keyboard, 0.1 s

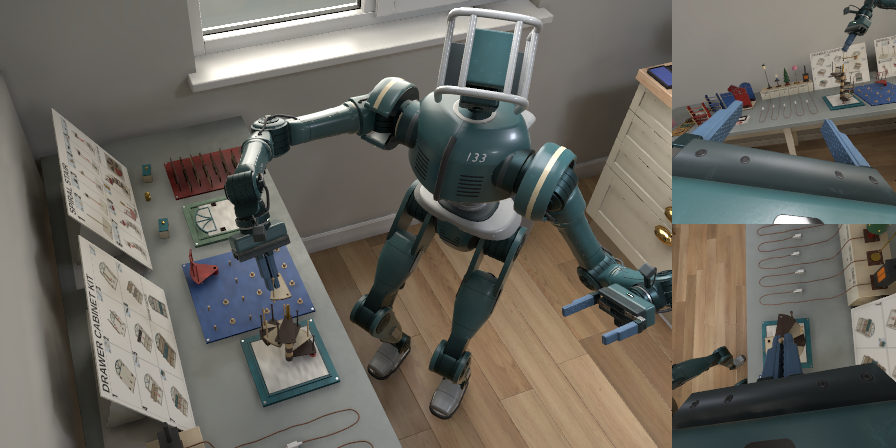R -92 1120 889, 27 83 -48, -87 0 -49, 3. L 546 1124 807, -91 7 -40, -34 41 84, 110. Base. Camera 1411, 3 73 69, 100 -4 0

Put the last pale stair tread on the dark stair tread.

R> d3 s9 z2
